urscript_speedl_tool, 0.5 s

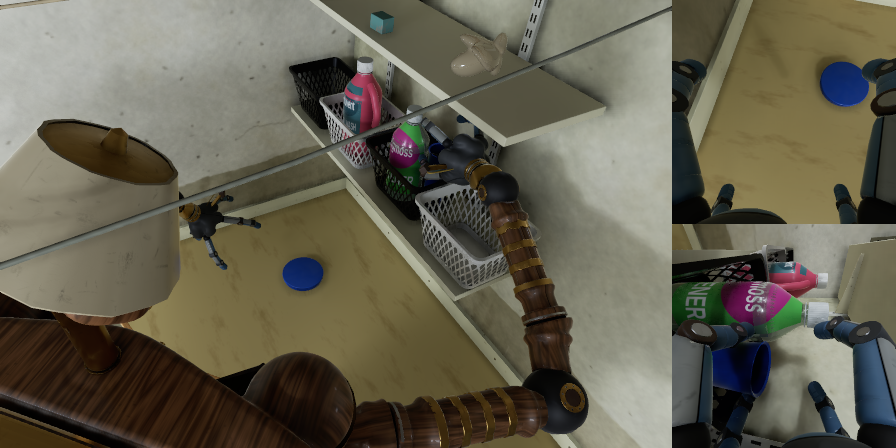R 292 686 1039, -23 19 95, 65 -70 30, 115, tips 0 -67 179, 67 0 179, 0 67 179, -67 0 179. L -354 1207 1209, 46 81 36, 89 -43 -18, 195, tips 0 129 166, 129 0 166, 0 -129 166, -129 0 166. Camera 1395, 2 69 72, 100 -2 0

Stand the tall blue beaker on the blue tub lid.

speedl(in_tool([0.000, 0.000, 0.000, 0.00, 0.00, 0.00]), a=5) # right
rq_move(138) # right
set_thumb([0.000, 0.015, -0.002]) # right
set_index([-0.016, 0.000, -0.003]) # right
set_middle([0.000, -0.016, -0.003]) # right
set_ring([0.017, -0.001, -0.003]) # right
speedl(in_tool([0.000, 0.000, 0.000, 0.00, 0.00, 0.00]), a=5) # left
rq_move(0) # left
set_thumb([0.000, 0.000, 0.000]) # left
set_index([0.000, 0.000, 0.000]) # left
set_middle([0.000, 0.000, 0.000]) # left
set_ring([0.000, 0.000, 0.000]) # left
